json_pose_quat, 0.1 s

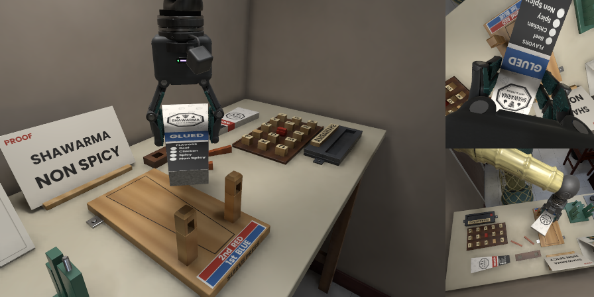R 759 137 179, 0 0 -100, 69 72 0, 75. Camera 456 427 361, 55 -70 -46, -78 -62 1
{"arm": {"position": [0.759, 0.137, 0.179], "rotation": [0.002, 0.371, 0.928, -0.001], "gripper": 0.075}}

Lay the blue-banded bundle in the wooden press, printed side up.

{"arm": {"position": [0.770, 0.151, 0.167], "rotation": [0.003, 0.213, 0.977, 0.000], "gripper": 0.072}}
